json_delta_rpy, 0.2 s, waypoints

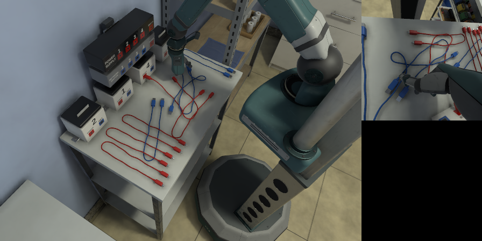R 530 132 40, 52 -32 -79, -66 43 -61, 0, tips 73 40 110, 21 43 121, 5 40 64. Base. Camera -109 656 841, 42 -38 -82, -61 -79 5

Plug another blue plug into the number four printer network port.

{"arm": {"position": {"x": 0.0, "y": 0.6, "z": -1.0}, "rotation": {"roll": 0.0, "pitch": 0.0, "yaw": 0.7}, "thumb": {"thumb_x": -0.1, "thumb_y": 0.1, "thumb_z": 0.0}, "index": {"index_x": 0.0, "index_y": -0.1, "index_z": 0.0}, "middle": {"middle_x": 0.0, "middle_y": 0.3, "middle_z": 0.4}}, "base": {"forward": -0.1, "left": 0.0, "turn_left": 0.0}}
